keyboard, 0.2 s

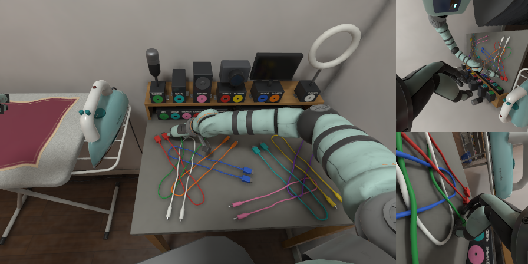R -55 605 450, -6 90 44, -100 -7 0, 8, tips 15 25 90, 15 54 91, 5 37 62. L -296 199 200, 9 70 70, -99 0 12, 20, tips 13 -23 105, 18 -55 105, 4 -56 105. Base. Head -19 46. Camera 606, 3 79 61, 100 -3 0

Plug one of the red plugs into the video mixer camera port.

-
